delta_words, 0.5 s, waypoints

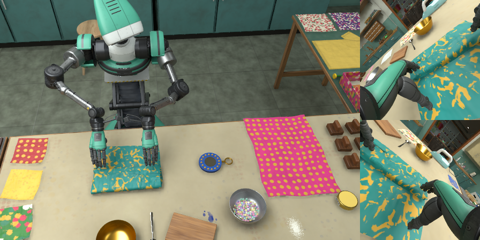R -356 1354 956, 1 99 -12, 9 -12 -99, 96, tips 15 -11 123, 21 106 124, 4 106 126, -12 106 122, -28 104 102. L -143 1356 967, 1 99 -12, -10 12 99, 96, tips 15 12 123, 21 -105 124, 4 -107 126, -13 -107 122, -27 -101 104. Base. Camera 2270, 1 75 66, 100 -1 0

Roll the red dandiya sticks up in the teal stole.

R down 5 near 1 close 41t500525502i500477501m500477500r500478500l500484507 L down 5 close 31t500485501i500525502m500523500r500524500l500518505 B500500500
